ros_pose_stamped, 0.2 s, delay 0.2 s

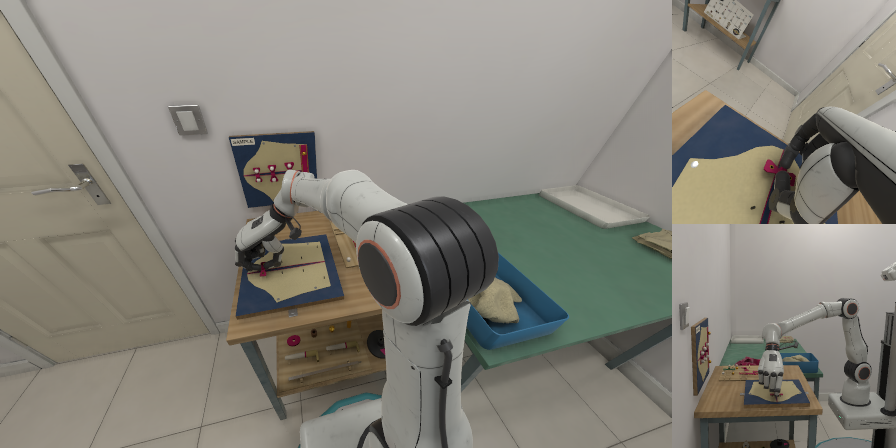R 541 243 29, 3 0 -100, 8 100 1, 0, tips 25 52 154, 27 79 156, 9 64 89, -15 61 80, -31 60 72. Base. Head -14 37. Camera 26 136 553, 78 -19 -60, -24 -97 0
pose: {position: {x: 0.5408, y: 0.2434, z: 0.0287}, orientation: {x: 0.042, y: 0.999, z: 0.002, w: 0.013}}
gripper: {position: 0.0000}
thumb: {thumb_x: 0.0254, thumb_y: 0.0520, thumb_z: 0.1540}
index: {index_x: 0.0270, index_y: 0.0790, index_z: 0.1564}
middle: {middle_x: 0.0093, middle_y: 0.0645, middle_z: 0.0894}
ring: {ring_x: -0.0146, ring_y: 0.0611, ring_z: 0.0796}
little: {little_x: -0.0313, little_y: 0.0596, little_z: 0.0725}
base: {forward: 0.0000, left: 0.0000, turn_left: 0.000}
head: {pan: -0.238, tilt: 0.638}

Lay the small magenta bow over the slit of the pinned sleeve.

pose: {position: {x: 0.5409, y: 0.2434, z: 0.0197}, orientation: {x: 0.042, y: 0.999, z: 0.002, w: 0.013}}
thumb: {thumb_x: 0.0268, thumb_y: 0.0598, thumb_z: 0.1508}
index: {index_x: 0.0280, index_y: 0.0716, index_z: 0.1529}
middle: {middle_x: 0.0093, middle_y: 0.0646, middle_z: 0.0894}
ring: {ring_x: -0.0150, ring_y: 0.0616, ring_z: 0.0792}
little: {little_x: -0.0306, little_y: 0.0595, little_z: 0.0725}
base: {forward: 0.0000, left: 0.0001, turn_left: 0.000}
